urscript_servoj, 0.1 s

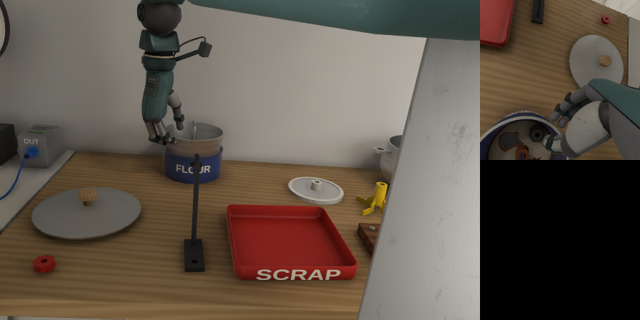R joints -14 70 81 29 -115, 587 96 117, 37 -47 -80, -50 62 -60, 21, tips 15 29 125, 23 64 126, 6 65 125. Torso joints 901. Camera -205 274 384, 86 -36 -37, -36 -93 9
servoj([-0.2488, 1.2214, 1.4213, 0.5021, -2.0000])
rq_move(199)
set_thumb([0.015, 0.029, 0.125])
set_index([0.023, 0.064, 0.126])
set_middle([0.006, 0.065, 0.125])
set_torso([0.901])

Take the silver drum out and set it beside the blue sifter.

servoj([-0.2490, 1.2691, 1.3853, 0.4893, -2.0003])
rq_move(223)
set_thumb([0.015, 0.034, 0.125])
set_index([0.023, 0.058, 0.126])
set_middle([0.006, 0.060, 0.125])
